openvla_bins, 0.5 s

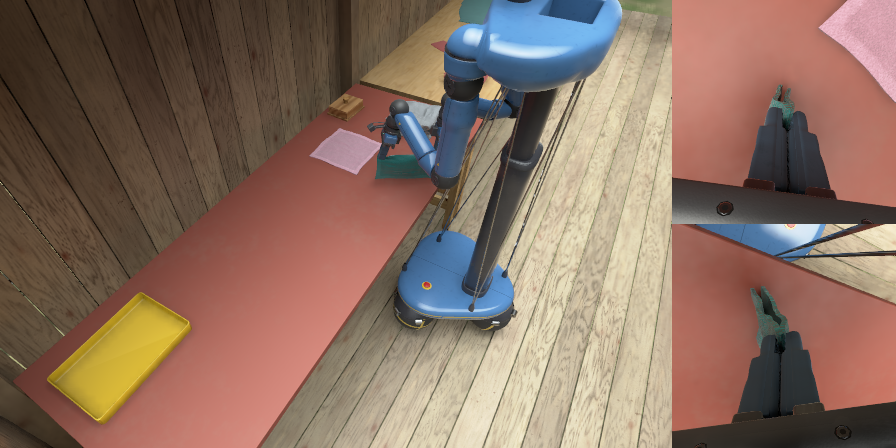R 418 -293 1795, -12 82 55, 1 56 -83, 6. L 191 -286 1799, -22 67 70, 0 -72 69, 6. Base. Camera 2055, -3 -69 -73

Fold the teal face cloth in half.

128 123 153 118 133 121 20 128 123 152 119 130 125 19 128 128 128
